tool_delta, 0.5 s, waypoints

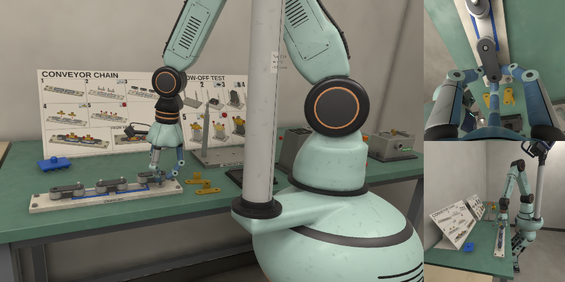R -108 349 754, -6 100 0, 32 2 95, 21, tips 0 -19 146, 17 9 146, -14 9 145. Base. Camera 394, 2 31 95, 100 -7 0

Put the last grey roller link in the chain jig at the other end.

R501501505501498500485t501523487i472481479m523487485 B500500500
